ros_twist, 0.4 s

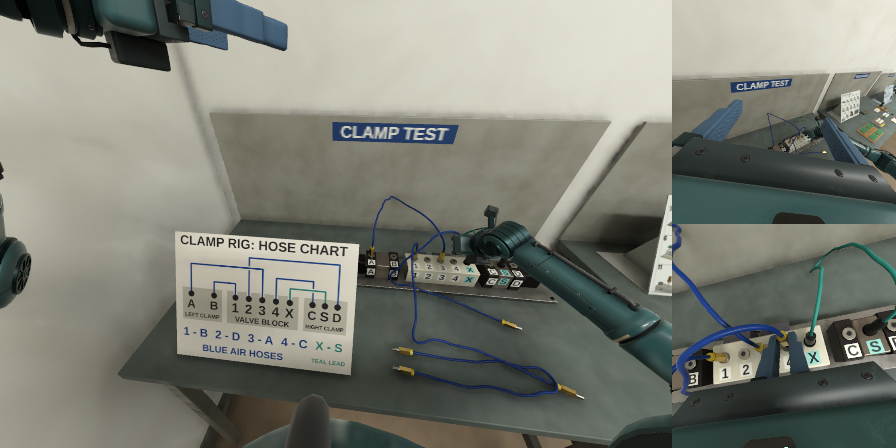R 575 -418 129, 65 -14 -74, -19 -98 2, 13. L 442 66 602, 67 -72 -18, -74 -68 -3, 110. Base. Camera 117 -8 578, 81 -7 -58, -9 -100 0

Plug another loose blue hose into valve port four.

right_twist: {linear: {x: 0.001, y: 0.001, z: -0.041}, angular: {x: 0.00, y: 0.00, z: 0.00}}
right_gripper: {position: 0.000}
left_twist: {linear: {x: 0.000, y: 0.000, z: 0.000}, angular: {x: 0.00, y: 0.00, z: 0.00}}
left_gripper: {position: 0.110}
cmd_vel: {linear: {x: 0.000, y: 0.000}, angular: {z: 0.000}}
